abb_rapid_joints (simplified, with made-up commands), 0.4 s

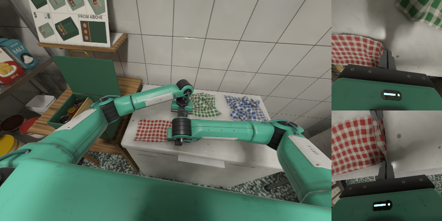R joints 60 22 -91 120 -134 95 96, 417 -10 48, 24 1 -97, 1 -100 0, 2. L joints 59 12 -73 83 -108 101 66, 538 -9 49, -24 0 -97, -1 -100 0, 2. Torso joints 719. Base. Head 9 52. Camera 131 11 653, 61 9 -79, 15 -99 0
T_ROB_R: MoveAbsJ [59.9,21.8,-91.0,120.5,-134.2,95.1,96.4], v10, fine, tool0;
T_ROB_R: g_MoveTo 1.9;
T_ROB_L: MoveAbsJ [59.2,12.4,-72.8,83.3,-108.5,101.0,65.8], v10, fine, tool0;
T_ROB_L: g_MoveTo 1.8;
Set_torso [718.6];
Set_base [0.0,0.0,0.0];
Set_head [8.6,51.6];

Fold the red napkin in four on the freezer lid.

T_ROB_R: MoveAbsJ [61.8,18.4,-88.7,120.5,-130.9,98.6,97.8], v100, fine, tool0;
T_ROB_R: g_MoveTo 3.4;
T_ROB_L: MoveAbsJ [62.8,15.9,-74.1,87.2,-103.8,101.4,67.4], v100, fine, tool0;
T_ROB_L: g_MoveTo 3.4;
Set_base [0.0,-0.1,0.0];
